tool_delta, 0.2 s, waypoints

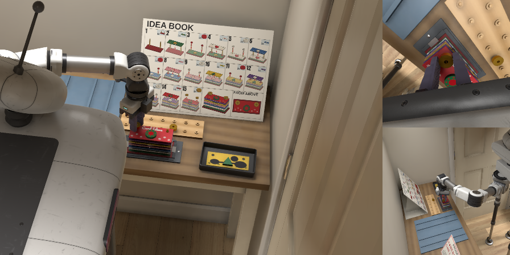R -70 1347 1407, 0 100 0, 54 0 84, 24. Base. Camera 1434, 5 69 72, 100 -7 0

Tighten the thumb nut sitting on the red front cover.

R500500500500500555484 B500500500
